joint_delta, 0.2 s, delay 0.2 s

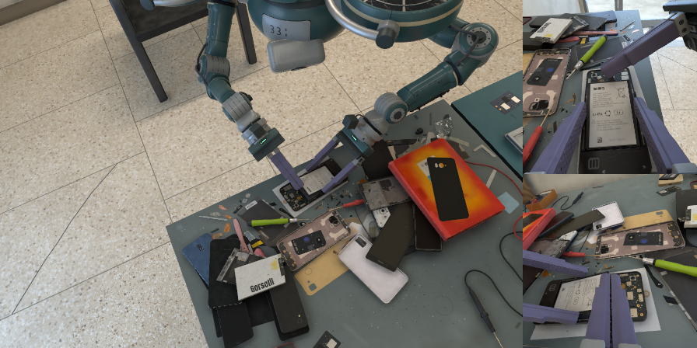R joints 45 4 -44 84 -131 53 6, 452 127 802, 43 77 -48, 74 -60 -31, 0. L joints 66 76 -88 120 -126 19 24, 413 166 783, 66 -53 -52, -63 -78 0, 60. Torso joints 378. Camera 890 311 1665, -43 -27 -86, -35 93 -12

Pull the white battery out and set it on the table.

R500500500500500499500514 L500500500500500500500487
